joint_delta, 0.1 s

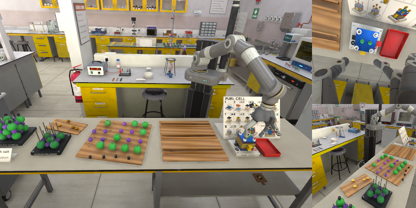R joints -49 57 -4 61 -16 73 -108, 540 523 163, 0 0 -100, -68 73 1, 71, tips 0 -56 176, 30 122 160, 0 38 178, -30 123 159. Torso joints 873. Base. Camera 1496 429 775, -75 -45 -49, -53 85 3

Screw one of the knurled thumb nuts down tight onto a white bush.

R500500500501500499498481t500510500i500504497m500489500r500503498 B500500500
